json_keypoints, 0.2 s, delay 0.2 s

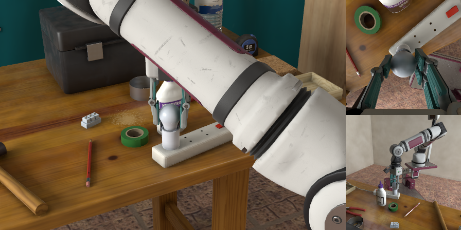R 662 -422 106, -1 0 -100, -97 -25 1, 43. Camera 342 460 634, 29 -82 -49, -94 -33 -2
{"arm": {"points": [662.8, -421.1, 226.1, 692.5, -413.7, 105.9, 631.9, -429.4, 106.3]}}

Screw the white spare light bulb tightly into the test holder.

{"arm": {"points": [663.6, -420.6, 221.2, 699.5, -410.8, 101.3, 628.0, -428.8, 101.1]}}
